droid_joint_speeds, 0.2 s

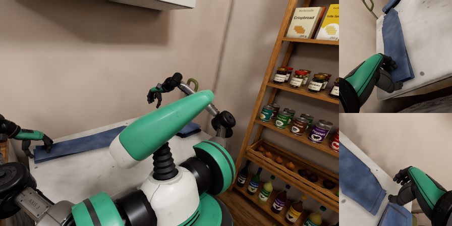R joints 129 67 -70 102 -97 81 -155, 602 -289 1032, 17 1 -98, 97 17 17, 46, tips 14 16 124, 21 77 126, 4 78 126, -12 78 122, -27 80 109. L joints 118 32 -82 30 122 -97 -82, 690 283 872, 1 -2 -100, -7 100 -2, 45, tips 15 -17 124, 21 -77 125, 4 -77 125, -13 -78 122, -27 -80 109. Torso joints 82. Base. Camera -138 250 1420, 67 -60 -44, -64 -76 8

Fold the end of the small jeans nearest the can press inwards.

[0.00, 0.00, 0.00, 0.00, 0.00, 0.00, 0.00, 0.52, 0.000, 0.000, 0.000, 0.000, 0.000, 0.000, 0.000, 0.000, 0.000, 0.000, 0.000, 0.000, 0.000, 0.000, 0.000, -0.03, 0.02, 0.01, 0.04, 0.00, 0.03, 0.00, 0.52, 0.000, 0.000, 0.000, 0.000, 0.000, 0.000, 0.000, 0.000, 0.000, 0.000, 0.000, 0.000, 0.000, 0.000, 0.000, 0.000, 0.000, 0.000, 0.00]
